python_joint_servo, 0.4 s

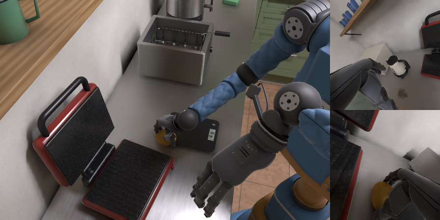R joints -4 28 -10 94 -10 -88 97, 350 -461 26, 0 0 -100, 11 -99 0, 80, tips 17 -2 123, 28 94 125, 6 96 125, -13 40 66. L joints 103 14 -90 103 -114 90 -91, 476 -17 449, 0 0 -100, -100 0 0, 96, tips 17 13 122, 29 -106 123, 6 -107 125, -18 -107 121. Torso joints 629. Camera 728 185 991, -34 -59 -73, -87 50 0
right.servo_j([-0.075, 0.488, -0.167, 1.638, -0.179, -1.536, 1.688])
right.gripper.move(0.080)
right.move_thumb(0.017, -0.002, 0.123)
right.move_index(0.028, 0.094, 0.125)
right.move_middle(0.006, 0.096, 0.125)
right.move_ring(-0.013, 0.040, 0.066)
left.servo_j([1.799, 0.238, -1.567, 1.789, -1.991, 1.568, -1.590])
left.gripper.move(0.096)
left.move_thumb(0.017, 0.013, 0.122)
left.move_index(0.029, -0.106, 0.123)
left.move_middle(0.006, -0.107, 0.125)
left.move_ring(-0.018, -0.107, 0.121)
torso.move(0.629)

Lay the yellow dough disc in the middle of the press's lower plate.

right.servo_j([-0.076, 0.491, -0.163, 1.649, -0.176, -1.545, 1.684])
right.gripper.move(0.063)
right.move_thumb(0.017, 0.007, 0.124)
right.move_index(0.028, 0.091, 0.125)
right.move_middle(0.006, 0.092, 0.125)
right.move_ring(-0.013, 0.040, 0.063)
